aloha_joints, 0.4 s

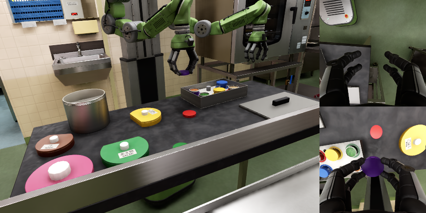R joints -13 -25 89 51 117 151 -125, 462 -112 165, 1 -1 -100, -26 -97 1, 35, tips 19 -25 146, 18 26 146, -18 26 146, -18 -26 146. L joints 35 -14 73 52 57 -144 -76, 428 441 125, 0 0 -100, 14 99 0, 54, tips 19 35 147, 18 -35 146, -18 -35 146, -18 36 147. Torso joints 782. Base. Camera 1144 -657 376, -79 48 -39, 54 84 -7
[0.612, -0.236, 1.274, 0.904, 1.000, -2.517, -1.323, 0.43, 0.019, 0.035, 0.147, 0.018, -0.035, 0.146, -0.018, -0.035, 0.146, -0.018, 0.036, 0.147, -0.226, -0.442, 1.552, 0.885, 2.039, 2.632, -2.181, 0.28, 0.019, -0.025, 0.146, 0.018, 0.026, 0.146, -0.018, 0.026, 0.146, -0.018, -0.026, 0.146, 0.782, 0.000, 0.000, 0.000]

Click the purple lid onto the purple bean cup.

[0.612, -0.235, 1.274, 0.903, 1.000, -2.517, -1.323, 0.43, 0.019, 0.035, 0.147, 0.018, -0.035, 0.146, -0.018, -0.035, 0.147, -0.018, 0.036, 0.147, -0.451, -0.452, 1.451, 0.978, 2.069, 2.602, -2.029, 0.16, 0.018, -0.002, 0.137, 0.019, -0.008, 0.131, -0.017, -0.008, 0.131, -0.017, 0.008, 0.131, 0.782, 0.000, 0.000, 0.000]
